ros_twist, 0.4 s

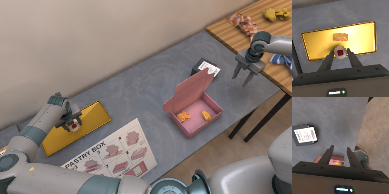R 614 -287 183, 0 0 -100, -90 -43 0, 56. L 566 598 76, 13 5 -99, 41 -91 0, 55. Base. Camera 21 293 1057, 55 -8 -83, -17 -98 -2

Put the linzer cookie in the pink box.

right_twist: {linear: {x: 0.000, y: 0.000, z: 0.000}, angular: {x: 0.00, y: 0.00, z: 0.00}}
right_gripper: {position: 0.056}
left_twist: {linear: {x: -0.005, y: -0.197, z: 0.112}, angular: {x: 0.00, y: 0.00, z: 0.00}}
left_gripper: {position: 0.054}
cmd_vel: {linear: {x: 0.000, y: 0.000}, angular: {z: 0.000}}
